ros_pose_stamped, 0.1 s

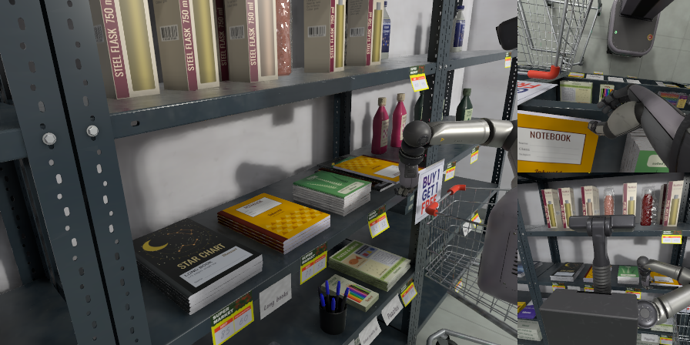R 420 -257 49, 60 -60 -54, -38 38 -84, 27, tips 12 20 104, 17 59 106, 3 59 105, -10 60 102. Base. Camera -24 776 459, 69 -65 -32, -70 -71 -5
pose: {position: {x: 0.4201, y: -0.2568, z: 0.0488}, orientation: {x: -0.333, y: 0.811, z: -0.445, w: 0.184}}
gripper: {position: 0.0266}
thumb: {thumb_x: 0.0122, thumb_y: 0.0198, thumb_z: 0.1045}
index: {index_x: 0.0174, index_y: 0.0588, index_z: 0.1056}
middle: {middle_x: 0.0029, middle_y: 0.0591, middle_z: 0.1049}
ring: {ring_x: -0.0104, ring_y: 0.0599, ring_z: 0.1021}
base: {forward: 0.0000, left: 0.0000, turn_left: 0.000}

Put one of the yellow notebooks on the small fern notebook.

pose: {position: {x: 0.4237, y: -0.2599, z: 0.0481}, orientation: {x: -0.334, y: 0.811, z: -0.445, w: 0.184}}
gripper: {position: 0.0268}
thumb: {thumb_x: 0.0123, thumb_y: 0.0197, thumb_z: 0.1045}
ring: {ring_x: -0.0104, ring_y: 0.0593, ring_z: 0.1028}
base: {forward: 0.0000, left: 0.0001, turn_left: 0.000}
